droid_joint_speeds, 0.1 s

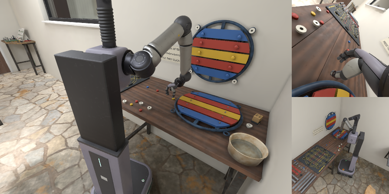R joints 132 23 -20 118 -103 39 16, 381 -233 75, 0 0 -100, 49 87 0, 38, tips 13 15 104, 20 66 105, 5 66 105, -9 34 55. Torso joints 833. Base. Camera -509 -429 594, 79 35 -51, 40 -92 0

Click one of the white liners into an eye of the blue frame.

[-0.04, -0.38, 0.62, 0.41, -0.05, -0.31, -0.42, 0.49, 0.000, 0.000, 0.000, 0.000, 0.000, 0.000, 0.000, 0.000, 0.000, 0.000, 0.000, 0.000, -0.001, 0.000, 0.000, 0.00]
